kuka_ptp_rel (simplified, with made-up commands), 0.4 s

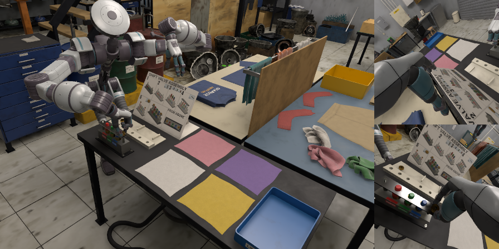R joints 125 43 -83 74 123 -86 -75, 814 -208 134, 0 0 -100, -29 96 0, 7, tips 13 39 153, 30 78 156, 9 55 88. L joints 138 57 -68 125 79 -98 64, 637 193 343, 0 0 -100, -100 0 0, 119, tips 22 14 152, 30 -130 154, 6 -130 154. Torso joints 287. Base. Camera 1962 -606 941, -69 48 -53, 54 84 5

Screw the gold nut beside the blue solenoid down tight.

R: GRIP(11.2)
R: SET_thumb({thumb_x 0.3, thumb_y -11.0, thumb_z 1.9})
R: SET_index({index_x -3.6, index_y 11.1, index_z 2.7})
